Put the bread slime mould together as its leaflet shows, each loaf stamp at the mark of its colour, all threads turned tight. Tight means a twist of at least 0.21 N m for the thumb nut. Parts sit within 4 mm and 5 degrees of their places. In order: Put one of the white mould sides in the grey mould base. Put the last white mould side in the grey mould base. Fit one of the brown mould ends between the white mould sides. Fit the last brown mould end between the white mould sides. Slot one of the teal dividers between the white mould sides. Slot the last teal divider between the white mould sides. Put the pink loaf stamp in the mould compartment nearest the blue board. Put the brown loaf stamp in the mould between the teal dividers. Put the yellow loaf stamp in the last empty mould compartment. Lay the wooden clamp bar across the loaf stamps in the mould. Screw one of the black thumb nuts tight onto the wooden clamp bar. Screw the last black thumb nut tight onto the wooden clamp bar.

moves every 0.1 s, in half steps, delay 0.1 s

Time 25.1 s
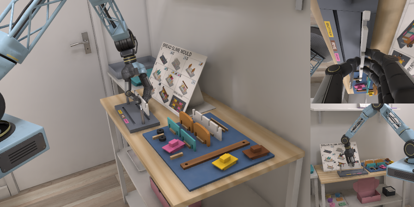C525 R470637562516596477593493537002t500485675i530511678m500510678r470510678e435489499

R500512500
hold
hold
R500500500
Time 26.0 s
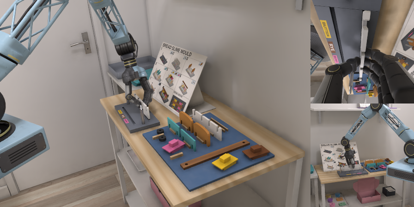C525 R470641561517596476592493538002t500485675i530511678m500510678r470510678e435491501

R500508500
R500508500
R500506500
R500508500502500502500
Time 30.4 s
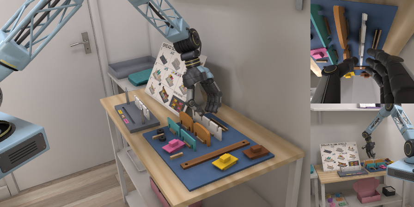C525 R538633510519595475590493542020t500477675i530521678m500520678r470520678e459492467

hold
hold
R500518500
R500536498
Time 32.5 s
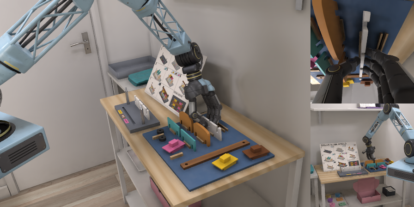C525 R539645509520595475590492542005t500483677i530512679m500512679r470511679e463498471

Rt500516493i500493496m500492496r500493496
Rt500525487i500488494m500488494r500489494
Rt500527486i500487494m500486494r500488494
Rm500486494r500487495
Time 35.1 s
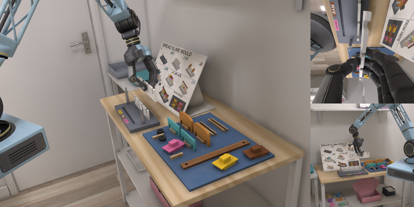C525 R478611542520595475592491539002t500485675i530511678m500511678r470510678e427470480

R408498550500502500500e477502527
R420516543
R439542533500502502500
R459558522
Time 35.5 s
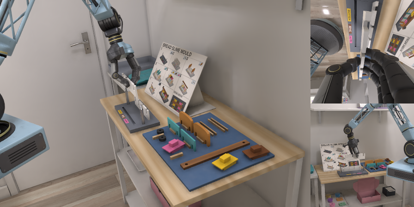C525 R459611552520594474592491538002t500485675i530511678m500511678r470510678e421470485

R480570511
R492574506
R498576500
R500574500e525538533
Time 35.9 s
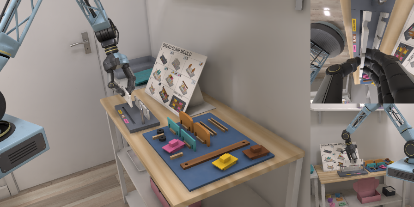C525 R453624556520594474592491537002t500485675i530511678m500511678r470510678e422476494

R502562500
R500548500
R500526500
hold
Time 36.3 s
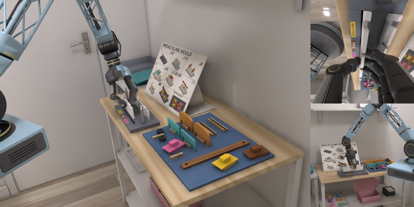C525 R453637555519594474592491537002t500485675i530511678m500511678r470510678e426483500

hold
hold
hold
R500504500496498500500
R500510498492498502500
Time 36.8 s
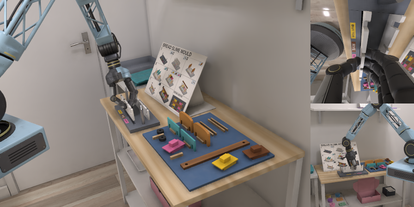C525 R453639556520595474592491537002t500485675i530511678m500511678r470510678e426484501

R500514500492500502500
R500510500
hold
hold
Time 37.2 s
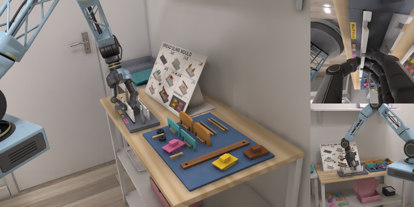C525 R453641555519593470592494538002t500485675i530511678m500511678r470510678e427487503

hold
R502502500
R502502500
R502506500
R500506500
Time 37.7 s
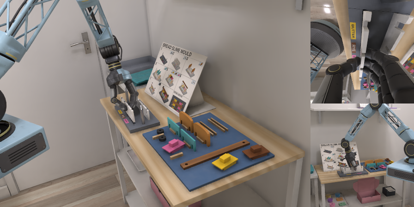C525 R454641555519593470592493538002t500485675i530511678m500511678r470510678e427487504

R500506500
R500506500
R500510500502498500500
R500512500504500502500
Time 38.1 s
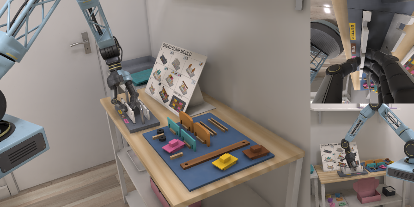C525 R454643555519593470592493538002t500485675i530511678m500511678r470510678e428488504

R500508498
hold
hold
R500500500
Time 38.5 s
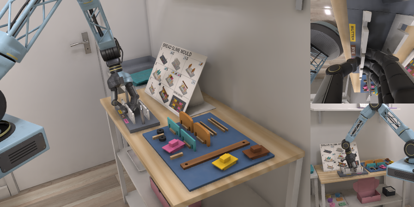C525 R454644555518594472592494538002t500486675i530511678m500511678r470510678e428488504

Rt500519491i500490496m500489495r500490496
Rt500507498i500497499m500496499r500497499
R500498500t500499500i500501500m500501500r500501500
hold
R500496500t500499499
Ri500501499m500501499r500501499
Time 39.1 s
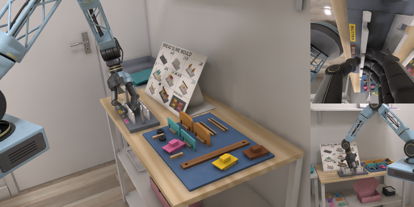C525 R454644555518594472592494538006t500483676i530513678m500512678r470512678e429488504

Rt500498500i500503500m500503500r500503500
Rt500493500i500508500m500508500r500508500
R500494500t500493500
R500478500t500496500
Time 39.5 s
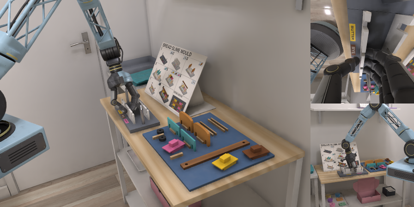C525 R454644555518594472592494538015t500479676i530517678m500517678r470517678e428488504

R500458498t500499500
R500436498e489466468
R500424500e488460461
R500432500e485466467
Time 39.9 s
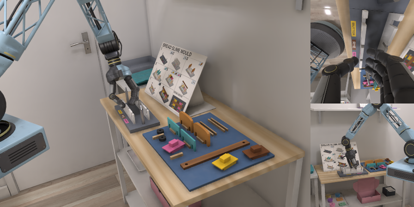C525 R454632555518594472592493538020t500477676i530520678m500520678r470520678e426481498

R500450500e487476477
R500474500e495488488
hold
hold
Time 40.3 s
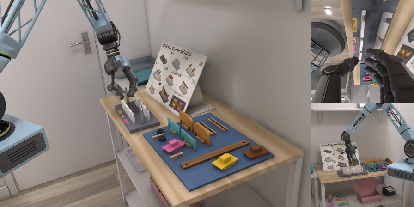C525 R454625555518594472592494538020t500477676i530521678m500520678r470520678e424478495

hold
Ri500501501m500501500r500501500
Rt500490504i500514504m500510503r500515504
Rt500468507i500547505m500533506r500548505
Rt500444504i500578494m500555503r500578494
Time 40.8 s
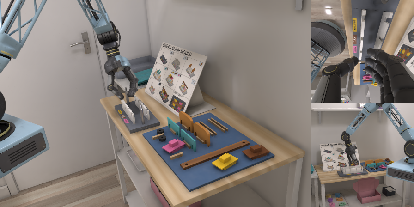C525 R454625555518594472592494538024t500475677i530524679m500523679r470524679e424478495

Rt500445498i500583477m500555497r500583477
Rt500457493i500557475m500539494r500557475
Rt500477494i500528482m500519495
Rt500489496i500511491r500511491
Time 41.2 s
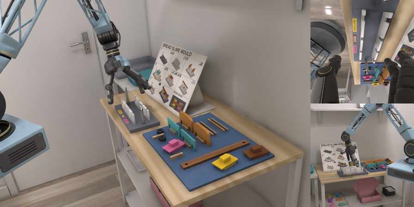C525 R454625555518594472592494538142t500418680i530613666m500583681r470614666e424478495

hold
R500498500t500500498m500499499
R504492498t500504499m500495499
R508484494t500507499m500492499
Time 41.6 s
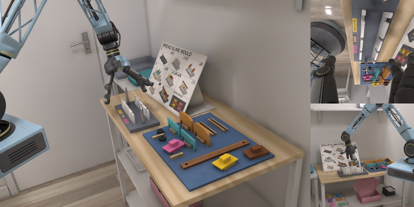C525 R454625555518594472592494538153t500409677i530624657m500589678r470622659e424478495

R518478489t500509500m500491500
R529478481t500510500m500491500
R541482476502498500500t500509500m500490500
R549488470506498502500t500508500m500489500
